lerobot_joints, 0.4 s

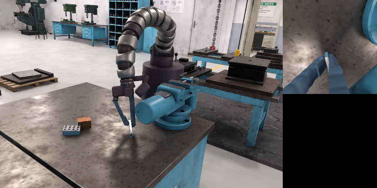R joints -43 18 25 16 -17 16 -34, 631 228 873, 11 26 -96, -68 73 12, 11. Torso joints 207. Camera 1396 824 1371, -76 -55 -34, -60 80 5
{"j1.pos": -43.1, "j2.pos": 17.6, "j3.pos": 25.3, "j4.pos": 15.8, "j5.pos": -16.8, "j6.pos": 15.9, "j7.pos": -33.8, "grip.pos": 10, "t1.pos": 207.1}

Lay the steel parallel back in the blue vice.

{"j1.pos": -43.5, "j2.pos": 18.2, "j3.pos": 26.0, "j4.pos": 15.5, "j5.pos": -14.6, "j6.pos": 15.9, "j7.pos": -41.0, "grip.pos": 0, "t1.pos": 207.1}
